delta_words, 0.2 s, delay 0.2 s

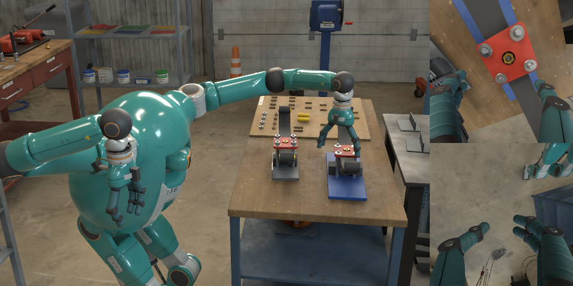R -234 653 1045, 0 100 0, 42 0 91, 40, tips 0 -29 145, 12 28 146, -12 28 146. L 400 758 1603, 0 100 0, 77 0 -64, 120, tips 0 68 148, 12 -68 148, -12 -69 148. Base. Camera 886, -1 41 91, 100 4 0

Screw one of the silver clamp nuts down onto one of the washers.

R open 1t500500500i500500500m500500500 L left 1 up 1 away 2 open 6t500501498i500499499m500499499 B500500500
